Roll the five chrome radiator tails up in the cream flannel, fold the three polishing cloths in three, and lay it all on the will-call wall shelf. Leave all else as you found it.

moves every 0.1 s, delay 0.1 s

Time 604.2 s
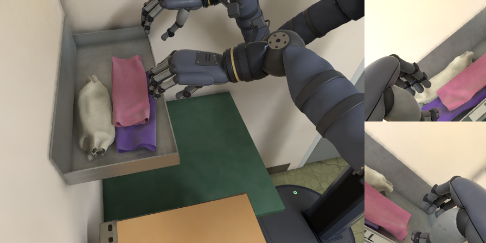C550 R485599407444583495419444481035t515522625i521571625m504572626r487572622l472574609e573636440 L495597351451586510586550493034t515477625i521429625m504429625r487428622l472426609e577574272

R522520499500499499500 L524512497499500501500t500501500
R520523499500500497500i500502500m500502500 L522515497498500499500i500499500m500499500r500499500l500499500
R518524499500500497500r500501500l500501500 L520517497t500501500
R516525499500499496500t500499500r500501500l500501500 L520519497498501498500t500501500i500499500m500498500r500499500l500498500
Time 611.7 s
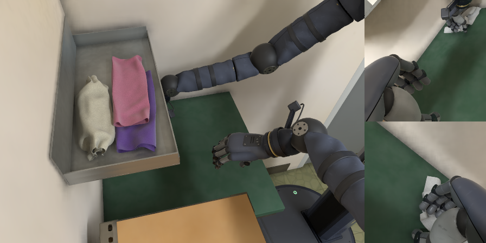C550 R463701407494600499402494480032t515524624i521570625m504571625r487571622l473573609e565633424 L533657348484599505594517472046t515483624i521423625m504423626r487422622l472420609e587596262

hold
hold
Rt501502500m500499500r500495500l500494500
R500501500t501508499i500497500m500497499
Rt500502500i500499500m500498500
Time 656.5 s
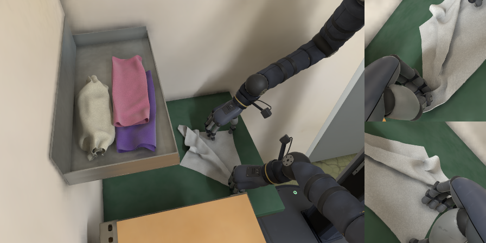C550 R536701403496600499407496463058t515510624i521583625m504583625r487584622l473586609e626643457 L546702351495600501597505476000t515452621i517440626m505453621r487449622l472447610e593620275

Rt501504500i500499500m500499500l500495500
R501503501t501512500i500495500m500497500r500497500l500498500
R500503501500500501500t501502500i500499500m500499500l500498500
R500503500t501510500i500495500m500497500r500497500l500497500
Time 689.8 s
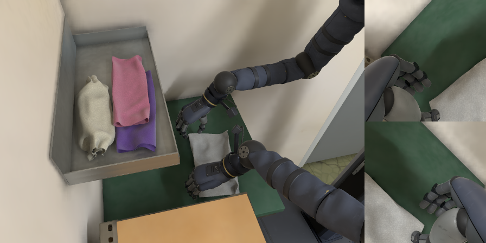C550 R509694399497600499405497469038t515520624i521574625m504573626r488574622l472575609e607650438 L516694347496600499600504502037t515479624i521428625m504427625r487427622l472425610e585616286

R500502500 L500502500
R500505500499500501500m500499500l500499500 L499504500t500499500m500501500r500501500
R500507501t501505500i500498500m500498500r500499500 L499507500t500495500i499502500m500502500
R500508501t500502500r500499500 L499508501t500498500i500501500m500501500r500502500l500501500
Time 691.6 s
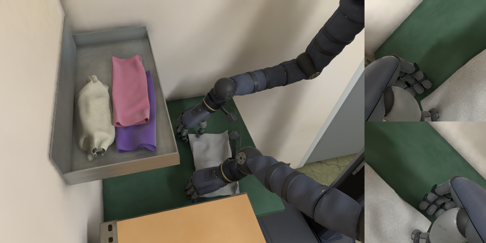C550 R508701400495600498405495469033t515523624i521571625m504571625r488572622l472574609e608651437 L515701348495600500600505502033t515477624i521430625m504430625r487429622l472426610e586620290

hold
L500503499
R499503500
Rt500499501
Lt500500501
L500503500
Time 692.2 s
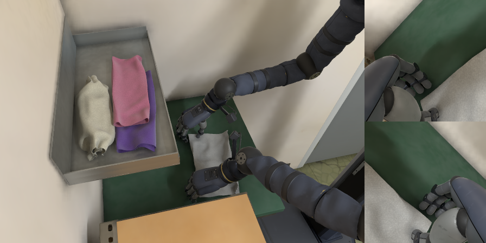C550 R508701399495600498405495469033t515523624i521571625m504571625r488572622l472574609e607651437 L515701348496600500600504502033t515477624i521430625m504430625r487429622l472426610e586620290

hold
Lt500501500
hold
Rt500501500r500496500l500496500 Lt500499500i500502500m500502500r500502500l500503500
R501503501t500506499i500497500m500498500r500493500l500493500 L501503499t500495499i500501500r500506500l500506500
R502503501t500505500i500496500m500496500r500497500l500497500 Lt500497500i500502500m500503500r500504500l500503500
R502503501t501506499m500498500r500497500l500496500 L501503499t500495499r500505500l501505500
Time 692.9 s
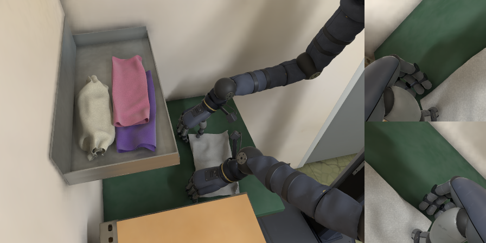C550 R509701400495600499405495469030t515525624i521569625m504570625r488567622l472569609e608651437 L515701348496600500600504502029t515475624i521431625m504431625r487432622l472430610e587620290

R501503501t501514497i500493499m500496499r500497500l500497500 L502503499t501488497i500506499m500503499
R501503501t500502500i500498500m500499500r500496500l500496500 Lt500496500i500504500m500504500
R501502500t501513497i500493498m500496499r500496500l501497500 L501502499m500505500r500503500l500503500
R501501501t502522492i499488496m500493498r500497500l501497500 L501501500t500501502i500502501
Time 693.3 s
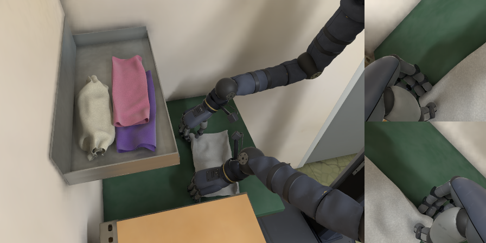C550 R510701400495600499405495469018t515533623i521564625m504566625r488563622l472565609e609651437 L516701348495600500600505502018t515468623i521435625m504435625r487436622l473434610e587620289

R502502501t504529487i499484494m500490497r500497500l500497500 L502502500t500499501i500503500m500505500r500504500l500504500
R502502501t503522489i499487495m500491497r500497500l500497500 L503503499t500498501i500504500
Rt503518491r500497500l500497500 L503504499t501496499i500503499m500502499r500505500l500505500
R502502500i500486495m500494498 L503504499t502483494i499510497m500505498r500505500l500504500
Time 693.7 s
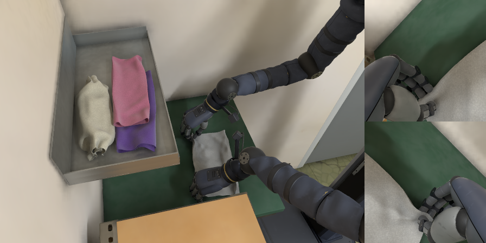C550 R510702400495600498405495469000t516545619i520559623m504560623r488560622l472562609e610651438 L517701348495600500600505502012t515466624i521438625m504439626r487440622l473438610e587620289

R502502501t503519491i500485495m501493498r500498500l500498500 L503504499t504472487i499517494m501509496l500504500
R502502501r500498500l500498500 L502503499t504472486i499517494m501510496
Rt503519490i499484494m501492497r500498500l500498500 L502502499t503477488r500501500
Rt503520490i499483494m500491497r500498500l500498500 L502503500r500501500
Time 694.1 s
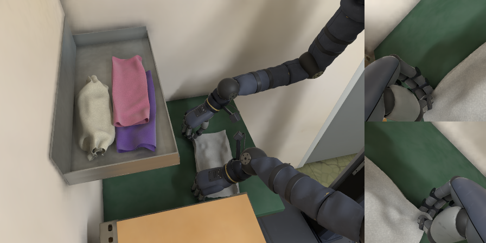C550 R511702400495600498405494469000t516546620i521560624m505560624r488557622l472559609e610651438 L518702348495600500600505502000t516455620i521442624m504443624r487444622l472443610e588621288

R501503500r500498500l500498500 Lt503479489i499517493m500508497r500502500l500502500
Lt503478489
Rt503521489i500482493m500491497r500498500l500498500 Lm500509497r500502500
Li500518493l500501500
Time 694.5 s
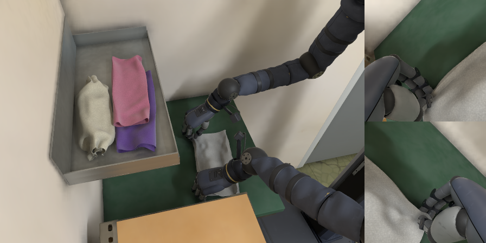C550 R511702400495600498405494469000t516546620i520559625m503559625r488554622l472556609e611651438 L518702348495600500600505502000t515454621i519441625m504443625r487447622l472445610e588621288

Ri500481493 Lt504477488m501510496r500502500l500501500
Rt503522488m501491496 Li501519493l500502500
hold
Rm501491496r500499500l500499500
Ri500481492 Lt502475487i497518492m500510496r500501500
hold
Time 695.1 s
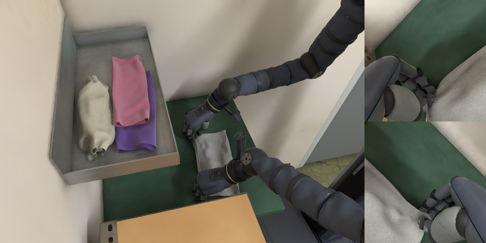C550 R511702400494600498405494469000t516546620i519559625m503558625r488553622l472555609e611651438 L518702347495600500600505502000t517455621i524444625m504444625r487448622l472447610e588621288

Rt504523488 Ll500501500
Lt502474486i496518492m501511495r500501500
hold
R500502501
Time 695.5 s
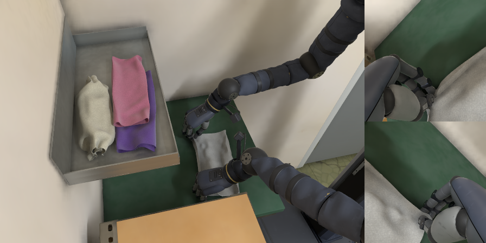C550 R511702400495600498405494469000t515546620i517559625m503558625r488553622l472555609e611651438 L518702348495600500600505502000t517455622i524444625m503445625r487449622l472447610e588621288

R499500501m501490496 L501501500r500501500l500501500
R498497501500500500500 L502497500500500500500i495514494
R496493501i502480492 L502493500
R495489500 L501489501500500501500m501511495
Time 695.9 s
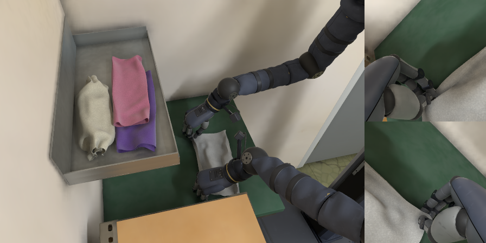C550 R511701400495600498405495469000t515546620i517559625m503557625r488553622l472555609e611651438 L519701348495600500600505502000t516449620i525450623m504445625r487450622l472448610e588621288

R494485500r500499500l500499500 L502486501r500501500l500501500
R494483500499500501500i503479492 L502484501
R494482500 L501483501499500501500m501511495
R494482500500500501500 L500482502
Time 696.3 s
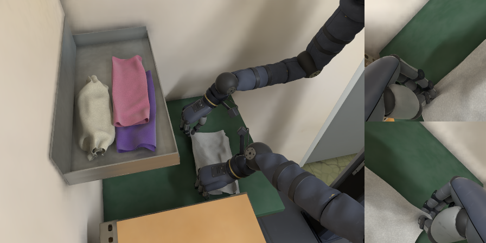C550 R509695401494600498405494469000t515546620i518560626m503557625r488552622l472554609e608650439 L519695348494600500600506502000t516448619i525450624m503445625r487451622l472449610e588619285

R494481500500500502500t502523488m501493497 L498482501500500502500e495491494
R495481500 L496482500t504481489
R495481500499500501500 L495482499500500502500
R495482500499500502500i498477491m501493497r500499500l500499500 L495481500i495512494m502510495
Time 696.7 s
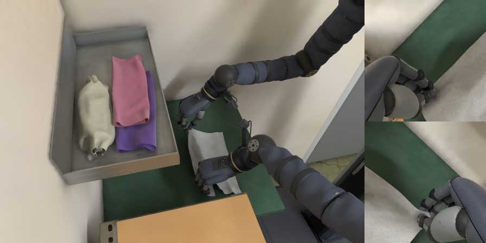C550 R506687401492600498405492469000t517548620i521560626m504554624r488552622l472554609e606650440 L518687349491600500600509502000t515446618i525451624m503447625r487451622l472450610e586616283

R496482500499500502500 L496481500500500501500
R496481500499500502500 L495481500500500502500
R495481500 L495482500500500502500t504485491i497513494
R495482500500500502500m500493497 L495482500500500502500
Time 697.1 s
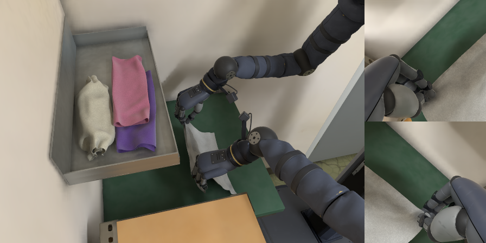C550 R504679401489599496406488469000t517548621i516561626m504553624r488551622l472553609e604649441 L516679349489599500599511502000t515444618i523450624m503447625r487451622l472450610e585613281

R495482500500500502500 L495482500500500502500e495489497
R495482500499500502500r500499500 L496482499500500502500i495510495r500501500l500501500
R496482500t502523488l500499500 L496483499i495508496
R497484500499500501500 L496483500500500501500
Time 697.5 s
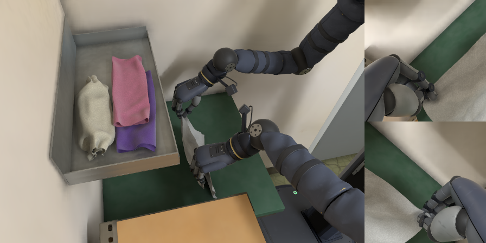C550 R501671401486599495406485469000t517548621i516561626m503552624r488551622l472553609e601648441 L514671349486599500599514502000t516439615i524455622m504453622r487452622l472450610e583609279

R497486500t502523487i504476490 L496486500500500502500t503491494
R497488500500500501500t502523487i504475490m501493497 L497489500i497509496
L499494501t504491495
L500498501i498510495r500497500l501497500
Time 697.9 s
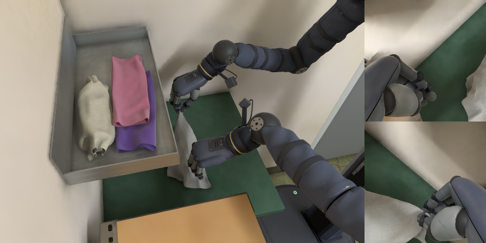C550 R500664400485599494406484469000t518549621i517561627m503552624r488550622l472552609e598648441 L512665348483599500599517502000t514439615i522454623m504453622r487452622l472450610e582607278

R500500501r500499500l500499500
L500500500
R500500500i501474490 Lt505499500i502506496m501502499
R500500500 Lt503507505i503501498m501500500
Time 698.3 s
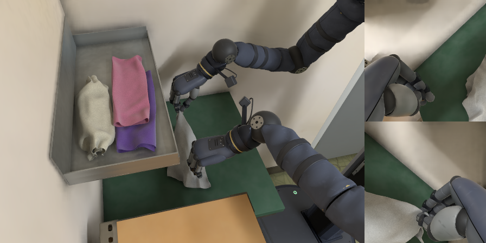C550 R500664401485599495406484469000t519549621i518561627m504550624r488549622l472551609e598648442 L512664349483599500599517502000t512438615i519454622m503452623r487450622l473448610e582606278

Lt502515509i502496500m500497501
Rt499524487 Lt499519510i501493501m500496502
Rm501496498r500499500 Li501494501
hold
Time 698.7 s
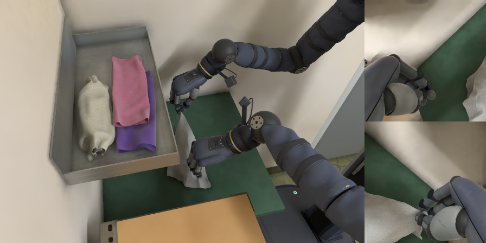C550 R500664401485599495406484469000t521549621i524560627m504548623r488549622l472551609e598648442 L512664349483599500599517502000t514439617i523451622m503451623r487449622l473448610e582606278

Lt498519507
Rl500499500 Li501497501
Lt497519506i502497502
Lm499497501
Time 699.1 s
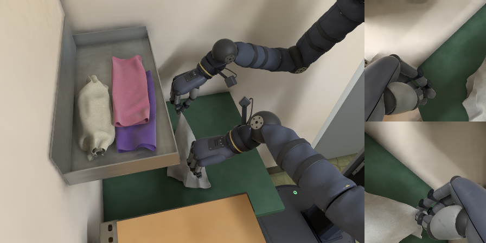C550 R500664401485599495406484469000t521549621i525560627m505548623r488548622l472551609e598648442 L512664349483599500599517502000t514439618i523450621m503451624r487449622l473448610e582606278

hold
Li501497502
Lt496516505
Li502497502
hold
Li503497501
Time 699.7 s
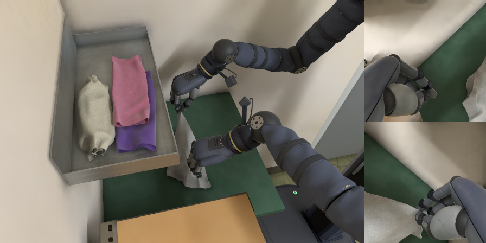C550 R500664401485599495406484469000t521549621i525560627m505548623r488548622l472550609e598648442 L512664349483599500599517502000t514444619i525449624m503451623r487449622l473448610e582606278

L500502501t495516505i501496501m500495501r500498500l500498500
L500506501500500501500t495519505i501493501m500492501r500494500l500495500
L500509501t495520504i500492501m499490501r500493500l499493500
L500511502500500501500t495517504m499491502r500493500l500493500
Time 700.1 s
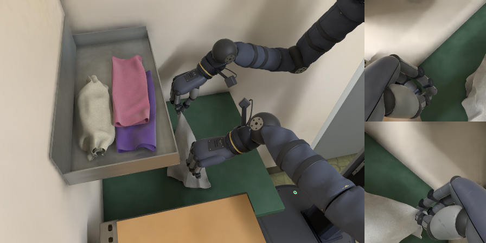C550 R500664401485599495406484469000t521549621i525560627m505548623r488548622l472550609e598648442 L512666349483599500598517502000t513455622i526444624m503447624r487446622l473444610e582607279

L500513502500500502500t499510501i500494501m500493501r500494500l500494499
L500516502500500502500t501507500i499496500m501494500r500494500l500494500
L500517503500500502500t503506500i498495500m501494500r500494500l500494500
L500517503500500502500t503503500i498497500
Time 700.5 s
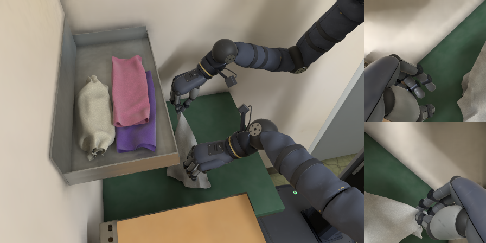C550 R500664401485599495406484469000t521549621i525560627m505548623r488548622l472550609e598648442 L511672350480598500598520502018t511470624i526438625m503437625r487438622l472436609e584611281

L499517503500500503500t502505500i499494500m500495500r500494500l500494500e502507507
L499518503i499495500m500496500l500495500
L500517503500500502500t501507500i498493500m500494500r500493500l500493500
L500517503500500503500t501504500i498496500r501496500
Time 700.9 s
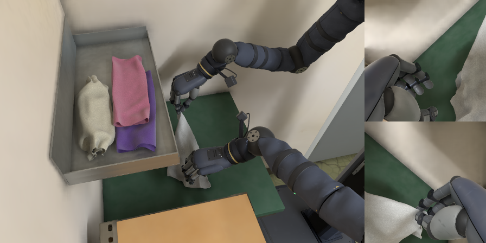C550 R500664401485599495406484469000t521549621i525560627m505548623r488548622l472550609e598647442 L511680351477597500597523502029t513475624i524431625m503431625r487431622l472430609e585615284

L500517503t501507500i498494500m501493500r501493500l500493500
L500517503500500502500t501504500m501496500r500496500l500496500
L500518503500500502500t501507500i499494500m501494500r500493500l500493500
L499517503500500502500t501504500r500496500l500496500
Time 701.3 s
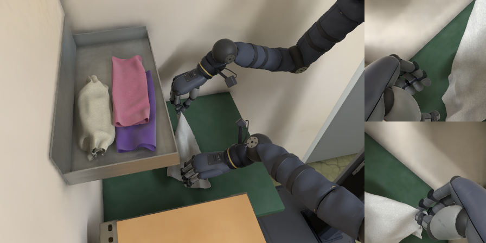C550 R500664401485599495406484469000t521549621i525560627m505548623r488548622l472550609e598647442 L511688353474597499597526502042t514481624i522425625m504425625r488424622l472423609e587619288

L500517501t501504500i499497500m500497500r500496500l500496500e502506508
L500516500500500501500t500502500e501505507
L500514500
L501511500
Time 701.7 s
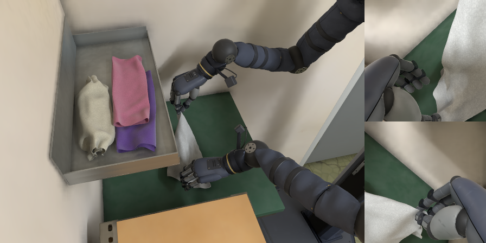C550 R500664401485599495406484469000t521549621i525560627m505548623r488548622l472550609e598648442 L510695353472596499596528502050t515486624i521421625m504421625r488420622l472418610e588623291

L500508500
L500506500
hold
hold
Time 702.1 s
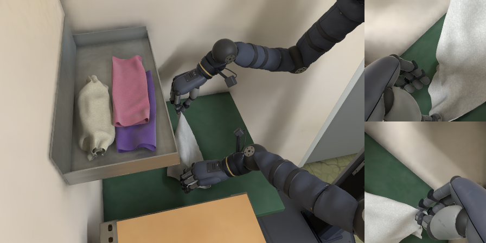C550 R500664401485599495406484469000t521549621i525560627m505548623r488548622l472550609e598648442 L510699353472596499596528502050t515486624i521421625m504421625r488420622l472418610e589624293

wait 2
L500500500
L500501500
L500503500
L499503500
L499503500
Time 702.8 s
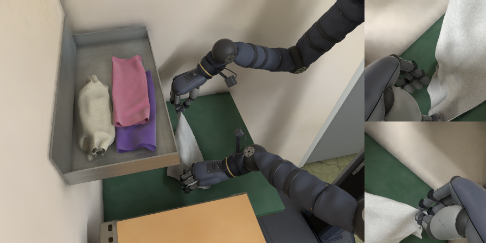C550 R500664401485599495406484469000t521549621i525560627m505548623r488548622l472550609e598648442 L510699353472596499596528502050t515486624i521421625m504421625r488420622l472418610e589625294

hold
hold
Lt502500500
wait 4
L501503500
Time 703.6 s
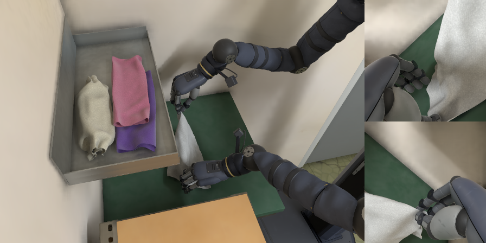C550 R500664401485599495406484469000t521549621i525560627m505548623r488548622l472550609e598648442 L510699354473596500596527502050t514486624i521421625m504421625r488420622l472418610e589625294

L504503502t503499500
L506503505t503500501
L508503507
L511503510t504504501
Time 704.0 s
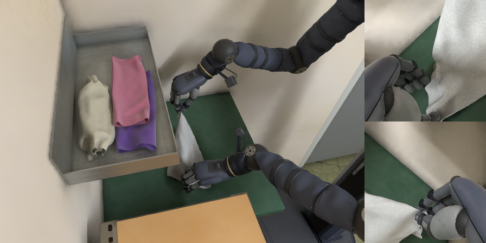C550 R500664401485599495406484469000t521549621i525560627m505548623r488548622l472550609e598648442 L512700354473596499596527502046t513481624i521421625m504421625r488420622l472418610e590625294

L512504511t504506501
L513505511t504508501
L514505511t505510501
L514505511t505513501
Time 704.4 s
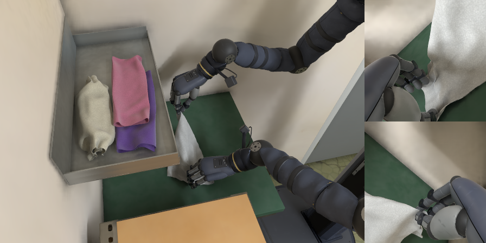C550 R500664401485599495406484469000t521549621i525560627m505548623r488548622l472550609e598648442 L516700358472596499596528502041t513477624i521421625m504421625r488420622l472418610e591627295

L514506511t506515501
L515506511t506517501
L515507512t506520501
L515507511t507522501
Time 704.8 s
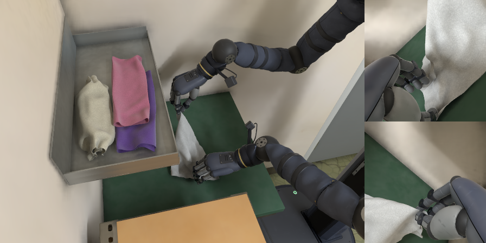C550 R500664401485599495406484469000t521549621i525560627m505548623r488548622l472550609e598648442 L521700362472596499596528502041t514477623i521421625m504421625r488420622l472418610e593629296

L516507512t507524501
L515507511t508525500
L514508510t508527500
L512508508t508528500
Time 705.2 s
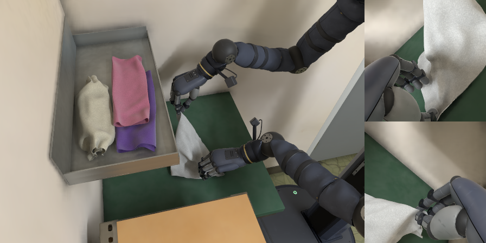C550 R500664401485599495406484469000t521549621i525560627m505548623r488548622l472550609e598648442 L525700365472596499596528502042t514478623i521421625m504421625r488420622l472418610e594631298

L510507507t508529500
Lt509530499
L507508504t509530499
Lt509528499
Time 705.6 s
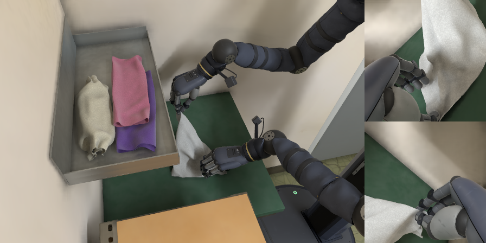C550 R500664401485599495406484469000t521549621i525560627m505548623r488548622l472550609e598648442 L526700366472596499596528502046t514482624i521421625m504421625r488420622l472418610e595631298

hold
Lt509527498
Lt509526498
hold
Lt509524498
Lt509522498
Lt510520498
Lt510518498
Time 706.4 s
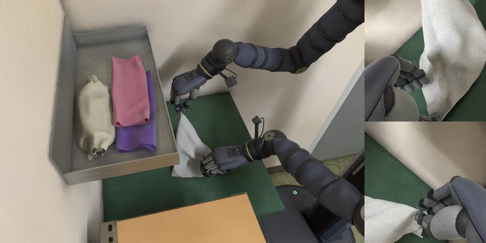C550 R500664400485599495406484469000t521549621i525560627m505548623r488548622l472550609e598648442 L526700366472596499596528502048t516484623i521421625m504421625r488420622l472418610e595631298

Lt509516499
Lt507514499
Lt504514500
L500500501500500500500t502514500
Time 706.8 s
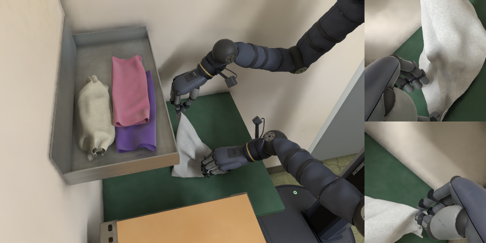C550 R500664400485599495406484469000t521549621i525560627m505548623r488548622l472550609e598648442 L527700366472596499596528502047t517483621i521421625m504421625r488420622l472418610e595632298

L501500502t500515500
L503502503t498508501r500503500l500503500
L503498502501500499500t498496502i500503500m500501500r500506500l500506500
L500493500501500498500t499501502i501500500m500500501r500501500l500501500
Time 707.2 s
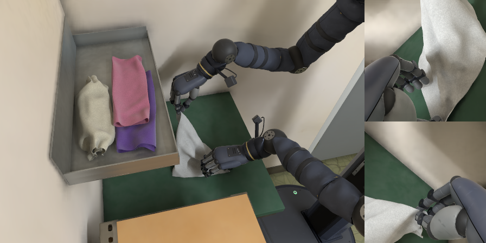C550 R500664401485599495406484469000t521549621i525560627m505548623r488548622l472550609e598648442 L527700367472596499596528502053t516489622i521421625m504421625r488420622l472418610e595632298

L492492498500500496500t500495501i500502500m500501500r500504500l500504500
L486494499500500495500t499498501i500497500m500498500r500495500l500495500
L484497499501500495500
L484498499501500494500
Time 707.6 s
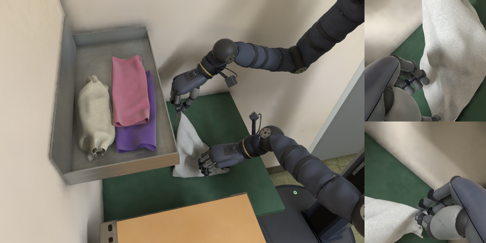C550 R500664401485599495406484469000t521549621i525560627m505548623r488548622l472550609e598648442 L524697367478598500598522502050t515487624i521422625m504421625r488424622l472422610e592629298

L483497498500500494500
L483497498500500495500e496498510
L485500499500500495500
L486504500500500495500
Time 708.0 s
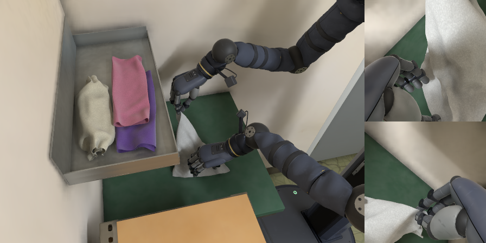C550 R500664401485599495406484469000t521549621i525560627m505548623r488548622l472550609e598648442 L516696366488599500599512502052t515487624i521420625m504420625r488419622l472417610e589627302

L486505501500500495500
L487506500500499496500
L490504500500500497500
L494502500
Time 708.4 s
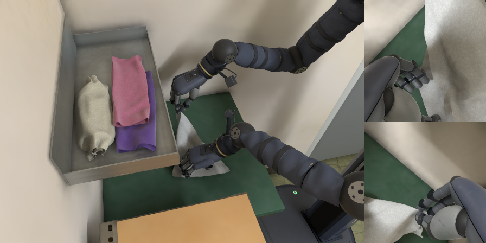C550 R500664401485599495406484469000t521549621i525560627m505548623r488548622l472550609e598648442 L511698366494600500600506502052t515487624i521420625m504420625r488419622l472417610e587625307

L498501499
hold
hold
hold
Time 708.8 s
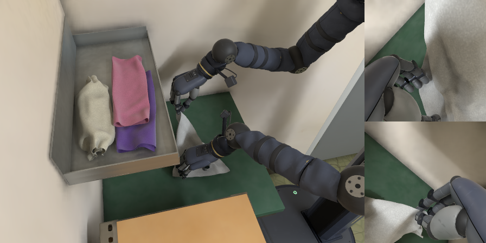C550 R500664401485599495406484469000t521549621i525560627m505548623r488548622l472550609e598648442 L510699366496600500600504502052t515487624i521420625m504420625r488419622l472417610e587624309

L498502500
L496503499500499499500
L495503499
L495502498
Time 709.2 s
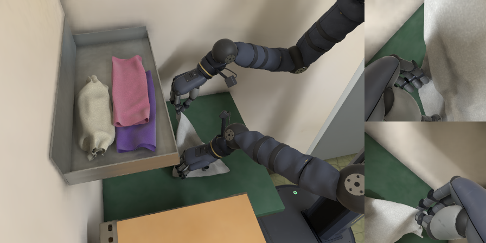C550 R500664401485599495406484469000t521549621i525560627m505548623r488548622l472550609e598648442 L509700366496600500600504502052t515487624i521420625m504420625r488419622l472417610e587624311

L496502498
L496502498
hold
L499501500
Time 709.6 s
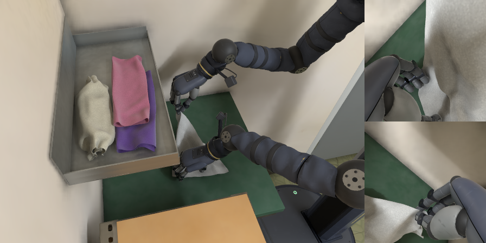C550 R500664401485599495406484469000t521549621i525560627m505548623r488548622l472550609e598648442 L507701366497600500600503503052t515487624i521420625m504420625r488419622l472417610e586623312

hold
hold
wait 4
L500502500
L500503500
